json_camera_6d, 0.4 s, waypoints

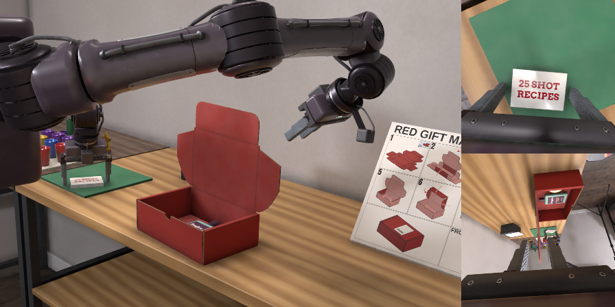R 136 -41 1153, -54 46 70, -73 15 -66, 32. L -416 73 1646, -12 85 51, 95 -6 32, 109. Base. Camera 543, 3 -96 -26
{"right": {"position": [0.136, -0.041, 1.153], "rotation": [0.409, 0.876, -0.256, -0.735, 0.150, -0.662], "gripper": 0.032}, "left": {"position": [-0.416, 0.073, 1.646], "rotation": [-0.301, -0.517, 0.802, 0.946, -0.056, 0.319], "gripper": 0.109}, "base": [0.000, 0.000, 0.000]}

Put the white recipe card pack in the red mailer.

{"right": {"position": [0.137, -0.041, 1.153], "rotation": [0.411, 0.875, -0.256, -0.734, 0.152, -0.662], "gripper": 0.032}, "left": {"position": [-0.416, 0.073, 1.646], "rotation": [-0.285, -0.517, 0.807, 0.951, -0.047, 0.306], "gripper": 0.101}, "base": [0.000, 0.000, 0.000]}
